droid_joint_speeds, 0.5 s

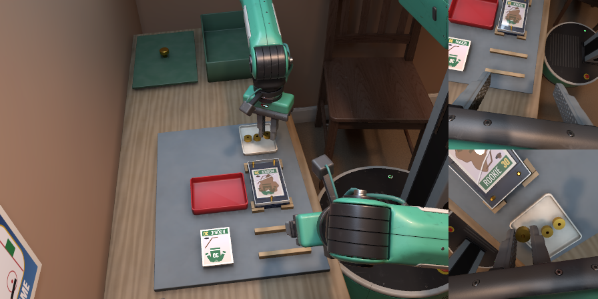R joints 67 10 -93 93 -113 84 28, 494 65 876, 0 0 -100, 83 -56 0, 20. L joints 11 57 -1 98 -84 98 -78, 489 425 986, -3 -61 -79, -100 6 -1, 90. Torso joints 727. Camera 680 830 1603, -7 -71 -70, -99 15 -6

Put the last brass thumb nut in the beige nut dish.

[-0.24, 0.19, 0.19, 0.14, -0.21, 0.11, 1.65, 1.00, 0.00, 0.00, 0.00, 0.00, 0.00, 0.00, 0.00, 0.18, 0.000]
